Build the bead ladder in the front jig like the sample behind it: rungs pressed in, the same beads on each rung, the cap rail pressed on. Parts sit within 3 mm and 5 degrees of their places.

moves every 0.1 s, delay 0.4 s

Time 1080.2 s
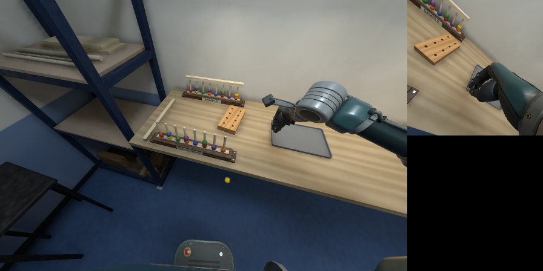C550 R563596339500600500531500595000t515541624i523551625m506550625r490540566l479539559e615556259

R448499497i499498500m499498499r500501498
R460500497501500500500
R473500497
R486500498
Rr499500500
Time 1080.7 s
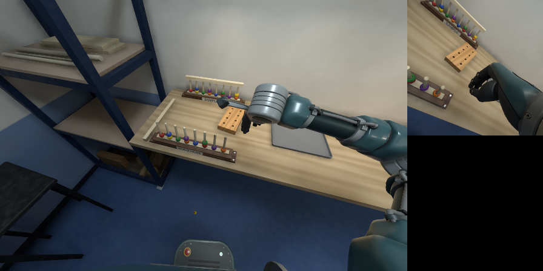C550 R533596338500600500531500595000t515542624i524551625m507551625r490540561l479540555e601558284

Rl500500501
Re505455494
hold
hold
R499500498
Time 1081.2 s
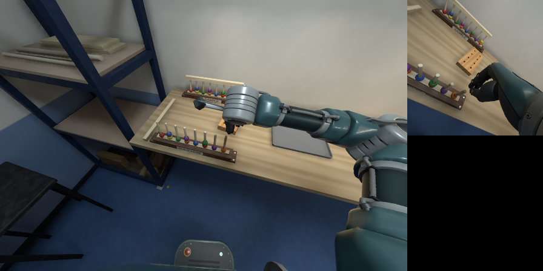C550 R521596338500600501531499595000t515542624i523551625m506550625r490541560l479541554e592559293

hold
hold
hold
hold
hold
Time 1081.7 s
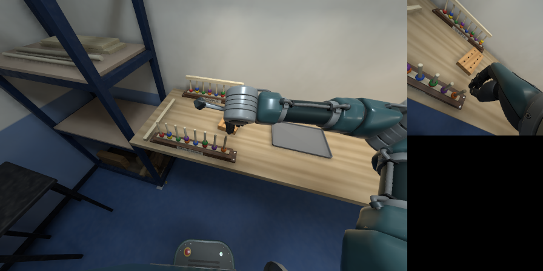C550 R521596338500600501531500595000t515542624i523551625m506550625r490541560l478541555e593547292

hold
hold
hold
hold
hold
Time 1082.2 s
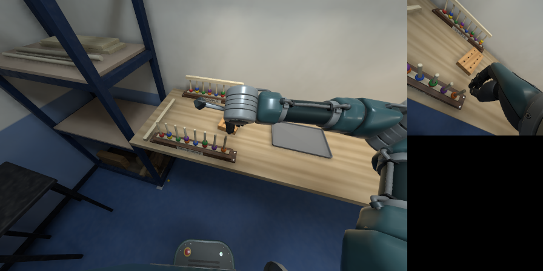C550 R521596337500600501531500595000t515542624i523551625m506550625r490541560l478541555e593547292

hold
hold
hold
hold
hold
